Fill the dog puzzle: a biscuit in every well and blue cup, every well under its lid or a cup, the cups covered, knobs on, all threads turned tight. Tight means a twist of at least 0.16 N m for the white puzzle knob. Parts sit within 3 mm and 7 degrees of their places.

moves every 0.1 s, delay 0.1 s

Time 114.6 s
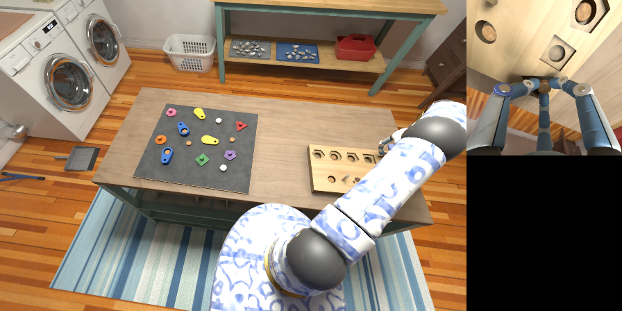C559 R661676358500600500506500600019t500483646i515509646m484509646e602584310

hold
hold
hold
hold
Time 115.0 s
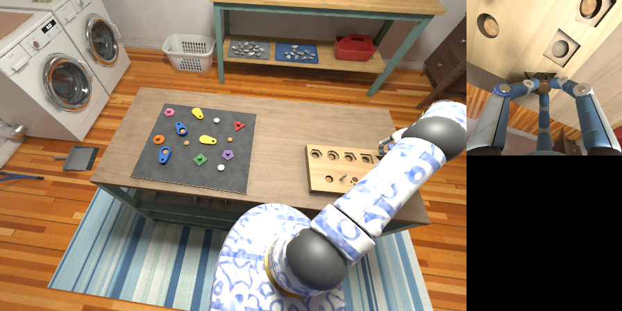C559 R661675358500600500506500600019t500483646i515509646m484509646e602583310

hold
R503505497
R506510495m507495496
R505513495
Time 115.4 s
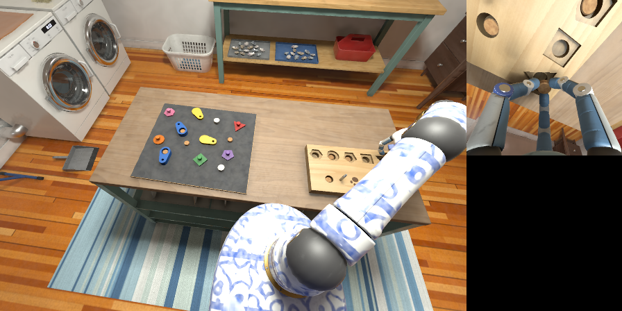C559 R662677357500600500506500600019t500483646i515509646m484509646e603585310

R503512497
R501510499
R501508500
hold
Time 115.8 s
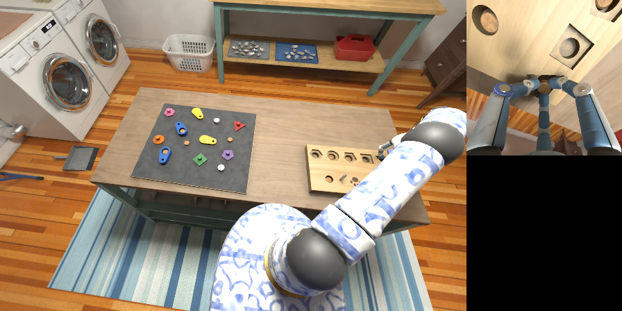C559 R663681356500600500506500600019t500483646i515509646m484509646e604588310

R500502500
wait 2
Rt500504498i494497497m505497497
Rt500501499i498499499m502499499
Rt500499500i501500500m499500500
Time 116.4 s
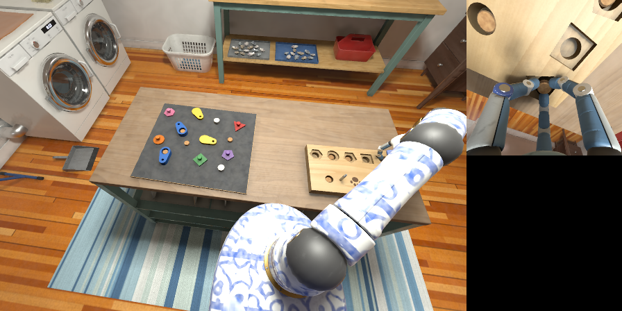C559 R663682356500600500506500600020t500482646i515509646m484509646e604588310

Rt500499500i501501500m499501500
Rt500498500i502501500m499501500
Rt500498500i502501500m498501500
Rt500497500i502501500m498501500
Ri503502500
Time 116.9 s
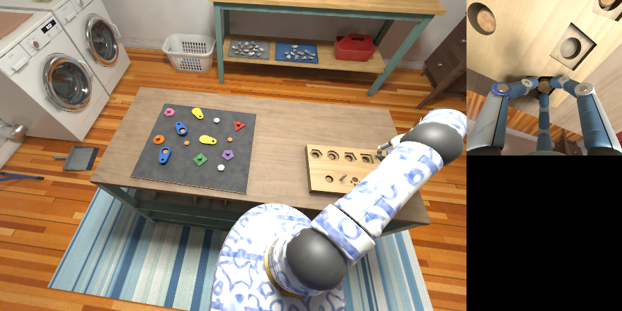C559 R663682356500600500506500600025t500479646i518510647m482510646e604588310

R500500500t500498500
R500497500m499501500
R500493500m499501501
R500491500
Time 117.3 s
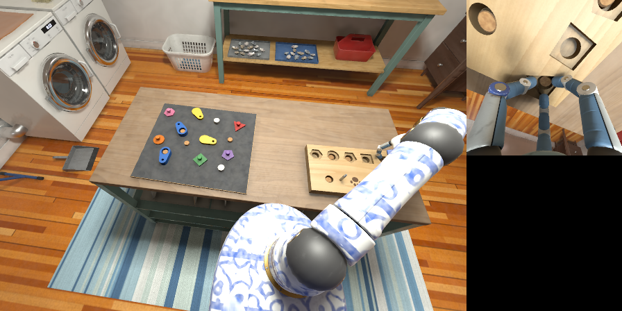C559 R663681356500600500506500600030t500477646i520512647m481511646e604587310

R500491500
R499495500
hold
R500501500
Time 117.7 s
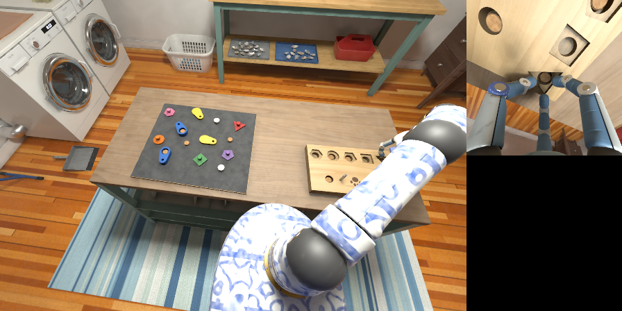C559 R663677356500600500506500600031t500477646i520512647m480512647e604585309

hold
hold
hold
R492496501t500498501i502501500m498501500
R482492503
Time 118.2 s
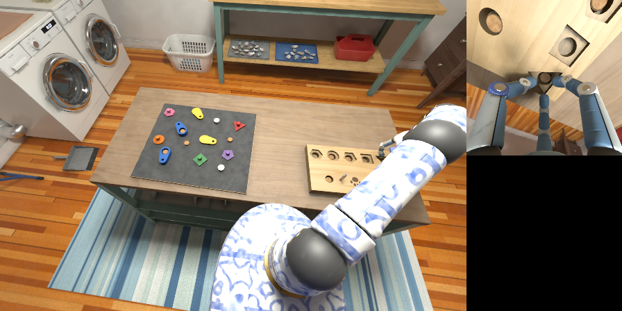C559 R662677356500600500506500600032t500476646i521512647m479512647e603583309

R467493506500499500500t500498500i501501500
R455497508
R448500510500498500500
R445501510
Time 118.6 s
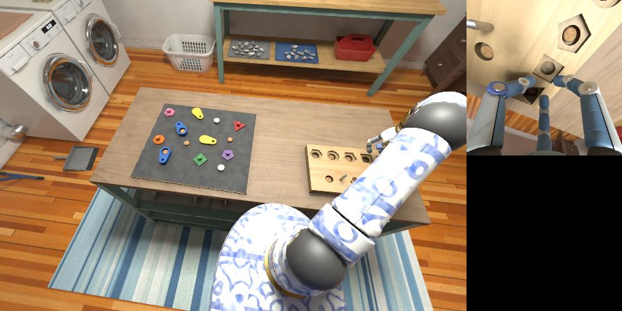C559 R647675359501600500505500600035t500475647i522513647m478513647e596574310

R445502510499499501500
R445502510499499501500
R445503510500498501500
R445503510500498501500
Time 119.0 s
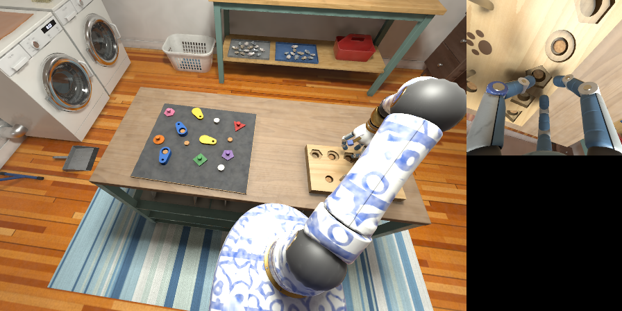C559 R623675363501600500503500600035t500475646i522513647m478513647e584564313

R445503510
R445503510499499501500
R446503510499498501500
R445504510
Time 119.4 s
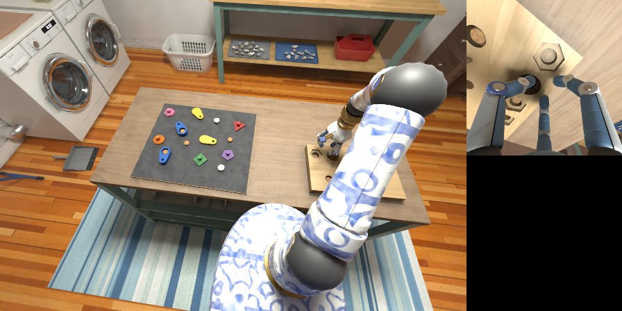C559 R599676368500600500500500600035t500475646i522513647m478513647e572558315

R445503510500499500500
R445503510500498500500
R445504510
R446504511500499501500
